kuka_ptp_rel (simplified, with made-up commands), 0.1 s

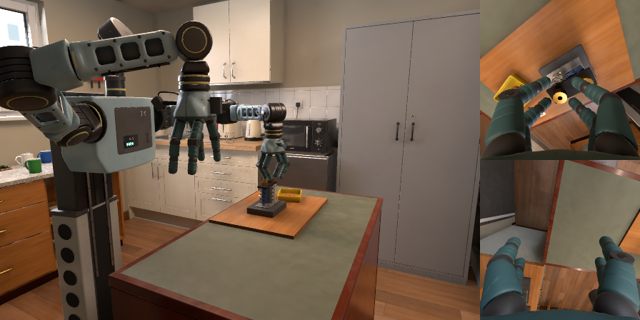R joints 129 59 -113 90 -71 101 119, 482 -338 1144, 0 0 -100, 0 100 0, 112, tips 19 -66 131, 19 66 131, -19 66 131, -19 -66 131. L joints 92 36 -90 82 -88 91 -90, 545 180 1002, 0 0 -100, -70 -71 0, 29, tips 19 24 131, 19 -21 130, -19 -21 131, -19 22 131. Torso joints 719. Base. Camera 730 -905 1253, -27 95 -18, 96 27 -1

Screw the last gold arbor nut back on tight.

L: PTP_REL {A1 1.87, A2 1.00, A3 -0.22, A4 1.56, A5 1.42, A6 1.06, A7 8.91}
L: GRIP(34.6)
L: SET_thumb({thumb_x 0.0, thumb_y -1.1, thumb_z -0.3})
L: SET_index({index_x 0.0, index_y 1.3, index_z 0.3})
L: SET_middle({middle_x 0.0, middle_y 1.5, middle_z -0.4})
L: SET_ring({ring_x 0.0, ring_y -1.9, ring_z -0.6})
